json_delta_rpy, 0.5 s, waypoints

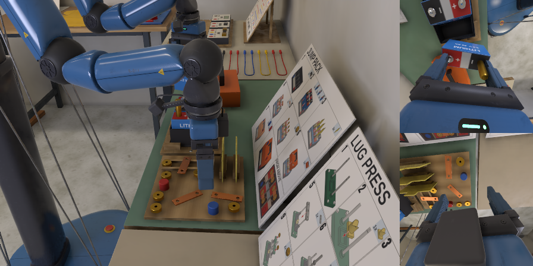R 512 -424 133, 0 0 -100, 0 -100 0, 94. L 479 86 177, 0 0 -100, -88 47 0, 82. Base. Camera 513 -1028 570, -1 86 -51, 100 -1 -4

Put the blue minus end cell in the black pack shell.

{"right": {"position": {"x": -1.1, "y": -0.4, "z": 0.3}, "rotation": {"roll": 0.1, "pitch": -0.1, "yaw": 0.0}}, "left": {"position": {"x": 13.6, "y": -57.5, "z": 1.1}, "rotation": {"roll": -0.5, "pitch": -0.2, "yaw": 22.0}, "grip": 0.75}, "base": {"forward": 0.0, "left": -0.3, "turn_left": 0.0}}
